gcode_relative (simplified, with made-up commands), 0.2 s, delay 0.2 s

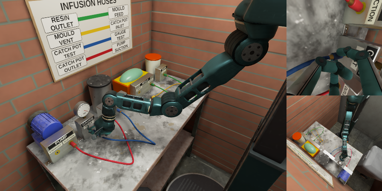R 554 348 51, 58 19 -79, 80 -28 52, 25, tips 0 29 107, 13 8 149, -16 9 151. Base. Camera -16 649 705, 53 -63 -57, -77 -64 0

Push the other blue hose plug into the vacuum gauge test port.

G91 G1 X9.1 Y0.7 Z-0.6 A0.0 B0.0 C0.0 S9.7
